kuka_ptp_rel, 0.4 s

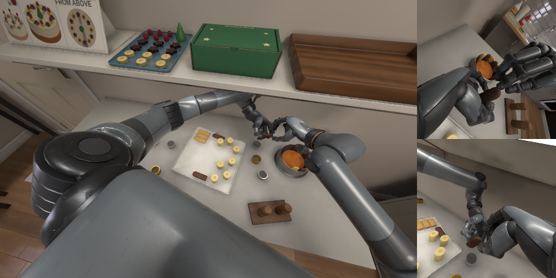R joints 21 47 -38 123 42 -44 33, 540 -29 203, 9 44 -89, 81 48 32, 27, tips 17 25 124, 26 69 125, 6 68 125, -13 40 66. L joints 51 30 -46 66 112 -78 21, 537 -4 148, -82 -48 -32, -58 65 49, 12, tips 17 -26 107, 26 -65 109, 6 -43 70, -13 -40 63. Torso joints 736. Base. Head 30 56. Camera 112 36 659, 48 28 -83, 50 -87 0

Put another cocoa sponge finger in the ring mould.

R: PTP_REL {A1 -1.47, A2 -3.58, A3 -1.35, A4 -1.29, A5 -6.26, A6 -0.95, A7 3.25}
R: GRIP(18.8)
R: SET_thumb({thumb_x -0.1, thumb_y 4.6, thumb_z -0.5})
R: SET_index({index_x -0.2, index_y -3.5, index_z -0.5})
R: SET_middle({middle_x 0.0, middle_y -3.0, middle_z -0.5})
L: GRIP(9.6)
